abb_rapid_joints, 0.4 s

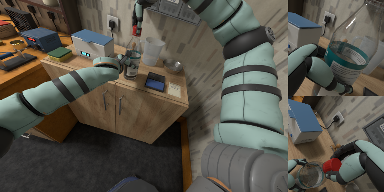R joints 130 79 -77 91 117 -111 95, 636 -286 238, 0 0 -100, 94 -34 0, 26, tips 11 21 104, 20 59 105, 6 61 105. L joints 104 8 -62 64 40 -44 134, 641 -288 88, 5 -91 -42, -100 -5 0, 60, tips 12 -1 105, 18 -75 108, 3 -73 106. Torso joints 79. Camera 262 -51 360, 46 -48 -74, -52 -82 21
T_ROB_R: MoveAbsJ [130.4,78.5,-76.7,90.6,116.8,-110.7,94.9], vmax, fine, tool0;
T_ROB_R: g_MoveTo 25.7;
T_ROB_R: Set_thumb [11.1,21.5,103.9];
T_ROB_R: Set_index [20.0,58.8,105.0];
T_ROB_R: Set_middle [5.8,60.7,104.5];
T_ROB_L: MoveAbsJ [103.5,7.9,-61.9,63.8,39.9,-43.6,134.1], vmax, fine, tool0;
T_ROB_L: g_MoveTo 60.2;
T_ROB_L: Set_thumb [12.2,-1.1,105.0];
T_ROB_L: Set_index [18.1,-74.6,107.8];
T_ROB_L: Set_middle [3.4,-73.1,106.4];
Set_torso [79.0];

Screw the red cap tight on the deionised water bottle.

T_ROB_R: MoveAbsJ [130.7,78.4,-77.3,90.7,116.8,-111.5,96.7], vmax, fine, tool0;
T_ROB_R: g_MoveTo 10.5;
T_ROB_R: Set_thumb [19.5,63.5,80.9];
T_ROB_R: Set_index [17.1,36.3,97.0];
T_ROB_R: Set_middle [4.5,39.1,95.5];
T_ROB_L: MoveAbsJ [103.5,7.8,-61.8,63.6,39.7,-43.5,134.2], vmax, fine, tool0;
T_ROB_L: g_MoveTo 44.9;
T_ROB_L: Set_thumb [12.6,-34.1,102.1];
T_ROB_L: Set_index [17.4,-59.3,108.3];
T_ROB_L: Set_middle [3.7,-58.2,104.5];
